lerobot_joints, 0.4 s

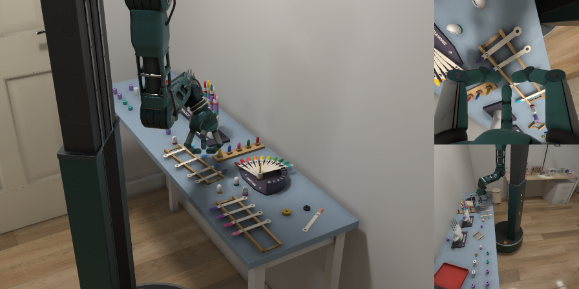R joints -85 -3 94 -38 -100 -78, 167 253 864, -1 0 -100, -93 36 1, 20, tips 0 -18 137, 16 9 137, -16 9 137. Torso joints 837. Base. Camera 444 -1397 1870, -12 85 -50, 99 13 -1
{"j1.pos": -85.3, "j2.pos": -3.2, "j3.pos": 93.6, "j4.pos": -38.5, "j5.pos": -100.4, "j6.pos": -77.6, "grip.pos": 14, "thumb_x.pos": 0.0, "thumb_y.pos": -18.3, "thumb_z.pos": 136.7, "index_x.pos": 15.8, "index_y.pos": 9.1, "index_z.pos": 136.7, "middle_x.pos": -16.1, "middle_y.pos": 9.3, "middle_z.pos": 136.9, "t1.pos": 837.1, "forward.pos": 0.0, "left.pos": 0.0, "turn_left.pos": 0.0}

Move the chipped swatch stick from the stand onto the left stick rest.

{"j1.pos": -62.0, "j2.pos": 1.4, "j3.pos": 88.2, "j4.pos": -39.9, "j5.pos": -88.6, "j6.pos": -91.2, "grip.pos": 14, "thumb_x.pos": 0.0, "thumb_y.pos": -18.7, "thumb_z.pos": 136.7, "index_x.pos": 15.8, "index_y.pos": 9.3, "index_z.pos": 136.6, "middle_x.pos": -16.4, "middle_y.pos": 9.5, "middle_z.pos": 136.8, "t1.pos": 837.1, "forward.pos": -0.3, "left.pos": 0.0, "turn_left.pos": 0.0}
